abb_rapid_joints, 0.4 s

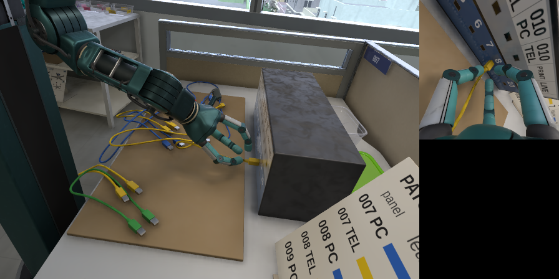R joints 23 -10 92 46 -72 11, 460 -37 72, 82 -4 -57, 25 -88 41, 24, tips 0 -20 152, 17 10 152, -17 10 153. Torso joints 762. Base. Camera 394 -535 442, -2 82 -57, 100 7 7
MoveAbsJ [23.4,-10.5,92.3,45.6,-71.6,10.9], vmax, fine, tool0;
g_MoveTo 23.6;
Set_thumb [0.0,-20.4,152.2];
Set_index [17.3,10.0,152.4];
Set_middle [-17.3,10.0,152.5];
Set_torso [762.3];
Set_base [0.0,0.0,0.0];

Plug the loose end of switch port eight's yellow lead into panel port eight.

MoveAbsJ [24.8,-13.8,102.2,44.4,-77.2,14.8], vmax, fine, tool0;
g_MoveTo 24.3;
Set_thumb [0.0,-20.1,152.1];
Set_index [17.6,10.3,152.5];
Set_middle [-17.9,10.0,152.6];
